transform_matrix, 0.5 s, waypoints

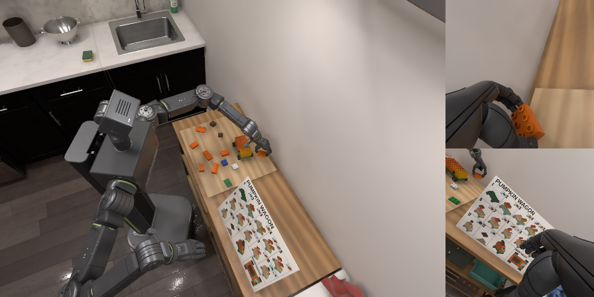R 360 -339 1152, 0 0 -100, 91 42 0, 81, tips 13 -10 103, 18 89 104, 3 90 105, -11 90 102, -24 88 86. L 654 259 915, 0 1 -100, -98 19 0, 42, tips 13 -12 104, 20 -67 105, 5 -67 105, -8 -34 49, -18 -33 44. Base. Camera 480 -497 2068, -4 55 -83, 99 10 2
right matrix: -0.422 0.906 -0.001 0.360 0.906 0.422 0.005 -0.339 0.005 0.001 -1.000 1.152; gripper: 0.081; thumb: 0.013 -0.010 0.103; index: 0.018 0.089 0.104; middle: 0.003 0.090 0.105; ring: -0.011 0.090 0.102; little: -0.024 0.088 0.086
left matrix: -0.186 -0.982 0.000 0.654 -0.982 0.186 0.006 0.259 -0.006 0.001 -1.000 0.915; gripper: 0.042; thumb: 0.013 -0.012 0.104; index: 0.020 -0.067 0.105; middle: 0.005 -0.067 0.105; ring: -0.008 -0.034 0.049; little: -0.018 -0.033 0.044
base: 0.000 0.000 0.000

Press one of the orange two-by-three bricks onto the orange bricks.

right matrix: -0.422 0.906 -0.001 0.360 0.906 0.422 0.004 -0.339 0.004 0.001 -1.000 1.152
left matrix: -0.566 -0.824 -0.004 0.610 -0.824 0.566 0.002 0.302 0.001 0.005 -1.000 0.934; gripper: 0.028; thumb: 0.014 -0.033 0.100; index: 0.019 -0.056 0.104; middle: 0.005 -0.057 0.103; ring: -0.008 -0.034 0.048; little: -0.018 -0.034 0.043
